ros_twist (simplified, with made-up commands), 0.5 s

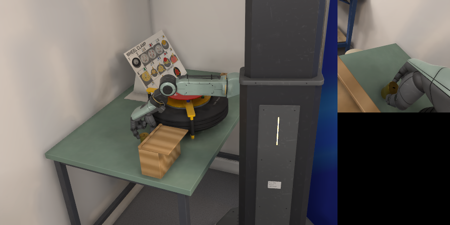R 12 538 789, 0 0 -100, 0 100 0, 19, tips 19 29 149, 20 82 150, 8 52 83, -14 48 74. Base. Camera -1329 93 1647, 86 21 -47, 19 -98 -8

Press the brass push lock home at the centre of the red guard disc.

twist: {linear: {x: 0.007, y: -0.005, z: 0.111}, angular: {x: 0.00, y: 0.00, z: -0.12}}
gripper: {position: 0.004}
thumb: {thumb_x: 0.000, thumb_y: 0.000, thumb_z: 0.000}
index: {index_x: 0.000, index_y: -0.002, index_z: -0.001}
middle: {middle_x: 0.000, middle_y: 0.000, middle_z: -0.009}
ring: {ring_x: 0.000, ring_y: 0.003, ring_z: -0.009}
cmd_vel: {linear: {x: 0.000, y: 0.000}, angular: {z: 0.000}}
